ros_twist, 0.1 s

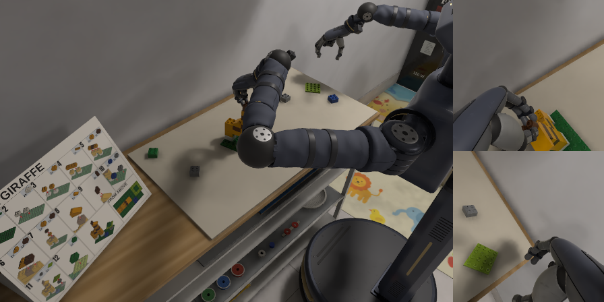R 569 -339 133, 1 0 -100, 91 42 1, 60, tips 15 9 124, 23 84 125, 6 84 125, -10 40 66, -22 39 59. L 540 210 188, 0 0 -100, -100 -8 0, 7, tips 15 -35 124, 24 -57 125, 6 -57 125, -10 -43 56, -22 -42 51. Camera -72 937 889, 50 -51 -70, -71 -70 0

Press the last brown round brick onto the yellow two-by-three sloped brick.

right_twist: {linear: {x: 0.000, y: 0.000, z: 0.000}, angular: {x: 0.00, y: 0.00, z: 0.00}}
right_gripper: {position: 0.060}
right_thumb: {thumb_x: 0.000, thumb_y: 0.000, thumb_z: 0.000}
right_index: {index_x: 0.000, index_y: 0.000, index_z: 0.000}
right_middle: {middle_x: 0.000, middle_y: 0.000, middle_z: 0.000}
right_ring: {ring_x: 0.000, ring_y: 0.000, ring_z: 0.000}
right_little: {little_x: 0.000, little_y: 0.000, little_z: 0.000}
left_twist: {linear: {x: 0.002, y: -0.004, z: -0.005}, angular: {x: 0.00, y: 0.00, z: 0.00}}
left_gripper: {position: 0.000}
left_thumb: {thumb_x: 0.000, thumb_y: 0.000, thumb_z: 0.000}
left_index: {index_x: 0.000, index_y: 0.000, index_z: 0.000}
left_middle: {middle_x: 0.000, middle_y: 0.000, middle_z: 0.000}
left_ring: {ring_x: 0.000, ring_y: 0.000, ring_z: 0.000}
left_little: {little_x: 0.000, little_y: 0.000, little_z: 0.000}
